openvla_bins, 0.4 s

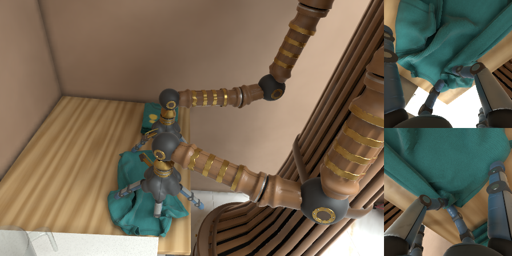R -128 113 1104, -15 78 60, -2 -61 79, 1, tips 0 -12 175, 129 0 171, 0 9 174, -116 0 177. L -115 267 873, -15 76 63, 4 -63 78, 35, tips 0 28 179, 146 0 158, 0 -27 179, -146 0 157. Camera 827, 12 -77 -63

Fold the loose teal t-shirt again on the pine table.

128 128 128 128 128 128 1 128 128 128 128 128 128 128 128 128 128 128 128 135 119 121 125 143 140 50 128 129 128 128 128 128 128 127 128 128 128 128
